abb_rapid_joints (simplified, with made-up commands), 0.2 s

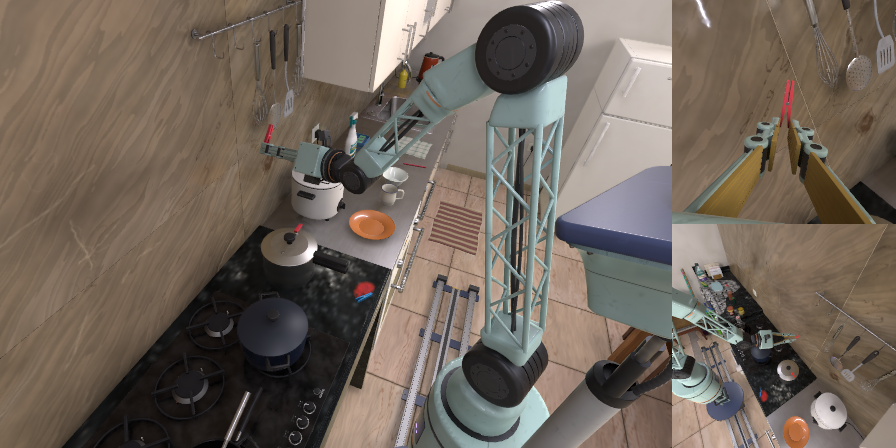R joints 25 14 134 -11 -45 -143, 790 -306 558, 93 -29 -22, -36 -78 -51, 14. Torso joints 287. Base. Camera 260 617 1160, 24 -73 -64, -93 -37 8
MoveAbsJ [25.1,14.0,133.6,-10.9,-45.4,-142.7], v10, fine, tool0;
g_MoveTo 14.4;
Set_torso [287.1];
Set_base [0.0,0.0,0.0];

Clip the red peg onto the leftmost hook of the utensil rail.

MoveAbsJ [27.6,14.3,130.1,-20.7,-46.6,-144.3], v200, fine, tool0;
g_MoveTo 14.1;
Set_base [0.1,-0.1,0.0];
